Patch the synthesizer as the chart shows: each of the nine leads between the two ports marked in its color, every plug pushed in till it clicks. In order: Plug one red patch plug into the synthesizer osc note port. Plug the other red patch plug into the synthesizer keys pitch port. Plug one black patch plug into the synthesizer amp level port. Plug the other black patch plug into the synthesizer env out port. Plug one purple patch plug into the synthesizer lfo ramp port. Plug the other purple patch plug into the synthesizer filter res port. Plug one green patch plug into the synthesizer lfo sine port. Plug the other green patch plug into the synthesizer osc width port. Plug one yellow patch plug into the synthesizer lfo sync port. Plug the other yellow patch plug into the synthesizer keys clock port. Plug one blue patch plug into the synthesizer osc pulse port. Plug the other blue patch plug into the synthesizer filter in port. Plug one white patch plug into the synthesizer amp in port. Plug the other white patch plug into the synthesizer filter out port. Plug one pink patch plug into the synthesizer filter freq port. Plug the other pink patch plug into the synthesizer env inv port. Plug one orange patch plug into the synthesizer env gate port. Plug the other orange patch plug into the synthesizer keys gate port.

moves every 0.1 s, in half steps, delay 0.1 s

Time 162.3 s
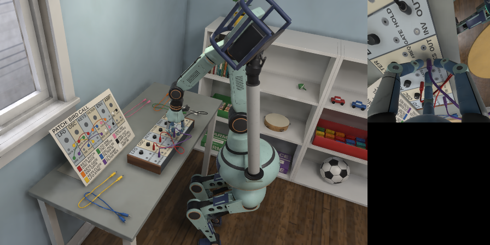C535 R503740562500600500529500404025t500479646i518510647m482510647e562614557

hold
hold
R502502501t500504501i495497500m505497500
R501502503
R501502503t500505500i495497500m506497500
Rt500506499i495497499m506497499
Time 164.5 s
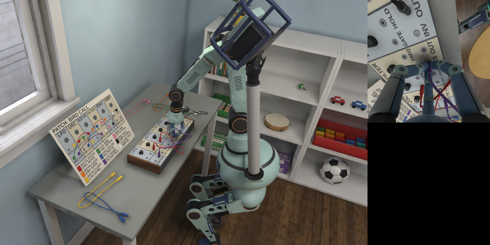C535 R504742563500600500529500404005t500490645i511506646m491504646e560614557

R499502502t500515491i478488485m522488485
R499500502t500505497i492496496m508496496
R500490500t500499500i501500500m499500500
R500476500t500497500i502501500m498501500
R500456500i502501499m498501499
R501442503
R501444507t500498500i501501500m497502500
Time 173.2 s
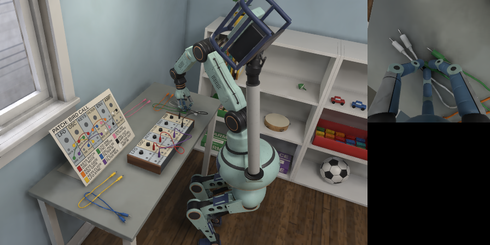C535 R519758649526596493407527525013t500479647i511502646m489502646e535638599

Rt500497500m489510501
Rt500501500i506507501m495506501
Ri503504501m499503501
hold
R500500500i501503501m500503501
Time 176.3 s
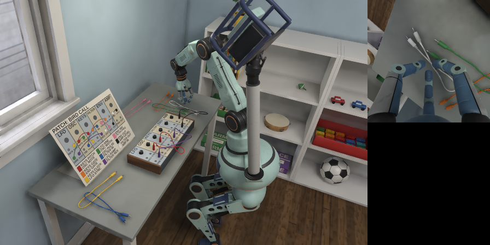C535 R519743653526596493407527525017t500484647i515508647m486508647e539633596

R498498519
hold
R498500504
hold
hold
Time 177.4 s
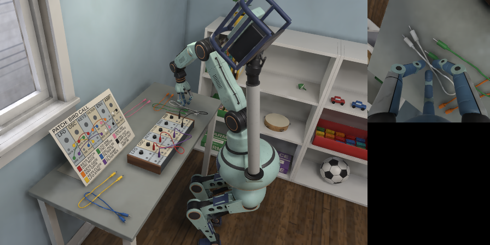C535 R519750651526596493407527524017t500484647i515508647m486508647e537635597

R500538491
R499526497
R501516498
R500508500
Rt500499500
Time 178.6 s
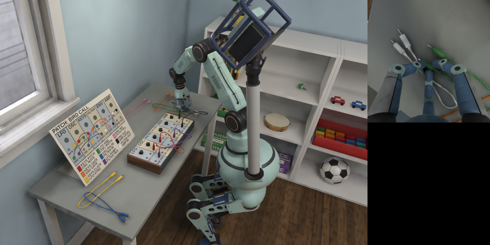C535 R518757649526596493407527524017t500484646i515508647m486508647e535638599

R507506499
R507506499t500497502
hold
Rt500496502
hold
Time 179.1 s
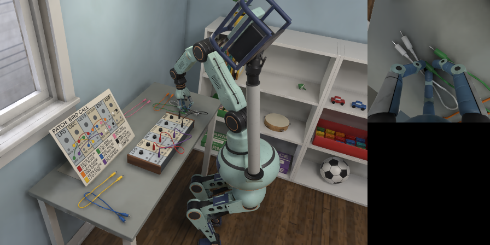C535 R520757649526596493407527524016t500484646i515508647m486508647e535638599

hold
hold
Ri486492495m513492495
hold
Ri486492494m515492493
Ri483492491m517492491
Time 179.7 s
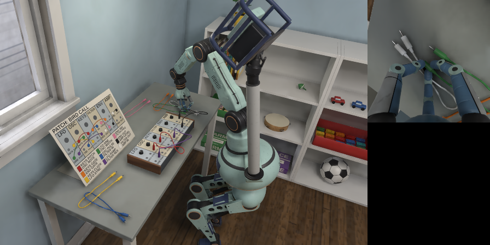C535 R519757649526596493407527524012t500482647i511505647m488505647e535638599

Rt500499501
Rm516494491
Rt500501500i484495491m516495491
hold
hold
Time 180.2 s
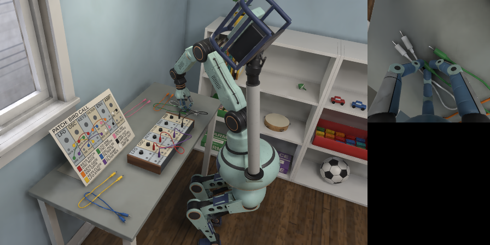C535 R520757649526596493407527524012t500481647i511503646m489503646e535638599

R500484500
R496460500
R479434504
R463416505501498503500
R446410509502498505500
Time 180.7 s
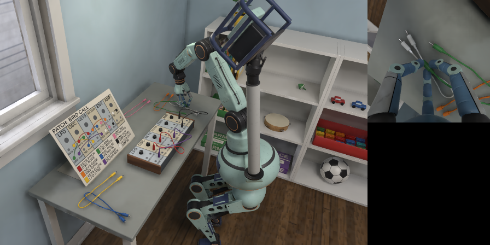C535 R516747649526596494407527524012t500480648i511502646m489502646e537635596

R434406511503500508500
R432410510506500511500
R432408512508500512500
R432406510507498514500
R437406509506498516500
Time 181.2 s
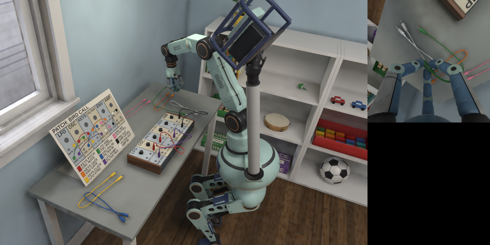C535 R499722652517599499404517524012t500480648i511502646m489502646e539630589

R441400511508498517500
R446402509510500517500
R451400507509500519500
R455396504509498519500
R463394499510498517500
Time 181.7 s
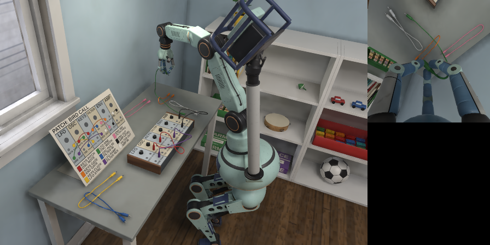C535 R483694655501600507403499524012t500480648i511502646m489502646e540628586

R471390492510498517500
R483388484507498518500
R494390478507500518500
R507388470508500517500
R516394463507498514500
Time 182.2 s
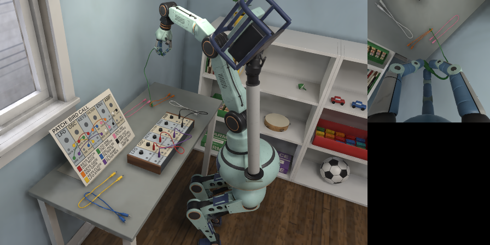C535 R477664651484597516404481522012t500480648i511502646m489502646e544624581

R519402460508498512500
R521412461506500511500
R519430467503500508500
R513446475502498505500
R509464484
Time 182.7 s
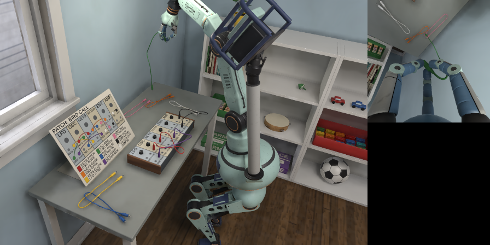C535 R482640641474594521407470520012t500480648i511502646m489502646e552618572

R507476490
R502486495
R501492498
hold
hold
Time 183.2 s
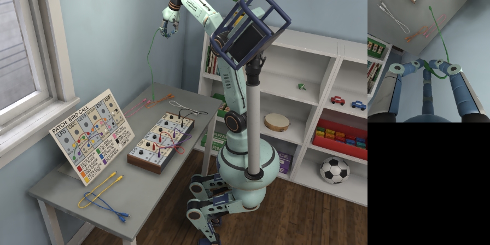C535 R483635639474594521407470519012t500480648i511502646m489502646e552618572

hold
hold
hold
hold
hold
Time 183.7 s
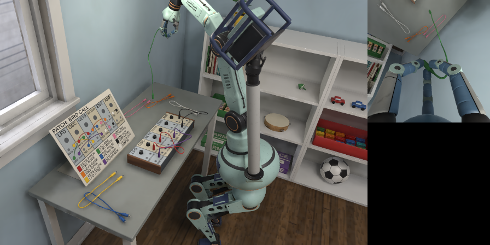C535 R483635639474594521407470519012t500480648i511502646m489502646e552618572

hold
hold
hold
hold
hold
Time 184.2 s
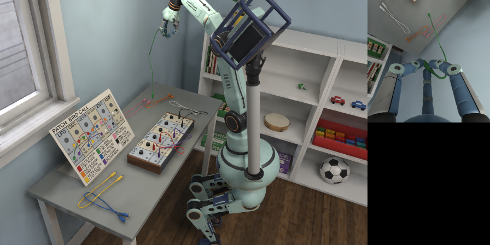C535 R483635639474594521407470519012t500480648i511502646m489502646e552618572

hold
hold
hold
hold
hold
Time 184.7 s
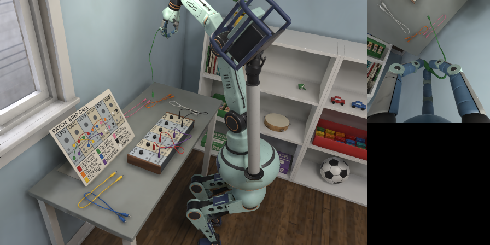C535 R483635639474594521407470519012t500480648i511502646m489502646e552618572

hold
hold
hold
hold
hold
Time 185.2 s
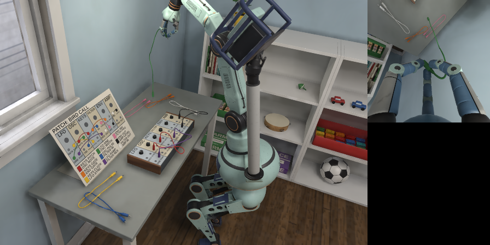C535 R483635639474594521407470519012t500480648i511502646m489502646e552618572

hold
hold
hold
hold
hold
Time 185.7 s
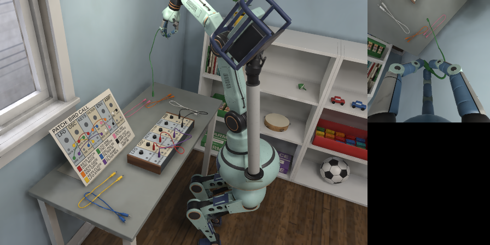C535 R483635639474594521407470519012t500480648i511502646m489502646e552618572

hold
hold
hold
hold
hold
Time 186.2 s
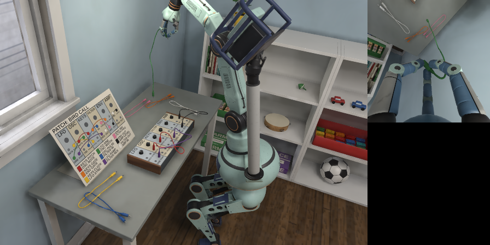C535 R483635639474594521407470519012t500480648i511502646m489502646e552618572

hold
hold
hold
hold
hold
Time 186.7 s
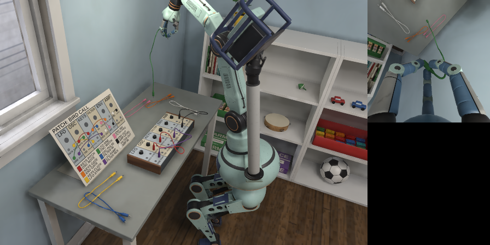C535 R483635639474594521407470519012t500480648i511502646m489502646e552618572

hold
hold
hold
hold
hold
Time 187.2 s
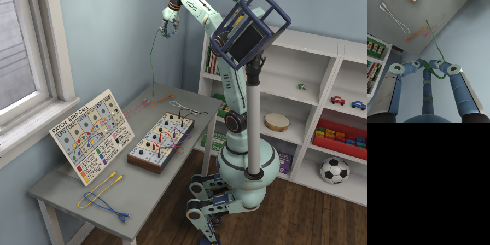C535 R483635639474594521407470519012t500480648i511502646m489502646e552618572

hold
hold
hold
hold
hold
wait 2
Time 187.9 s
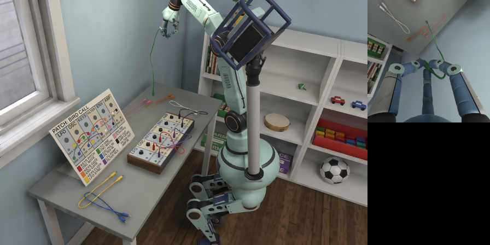C535 R483635639474594521407470519012t500480648i511502646m489502646e552618572

hold
hold
R498498490502500501500
R498498480502498501500
R497496466502494501500
R497494457504492502500
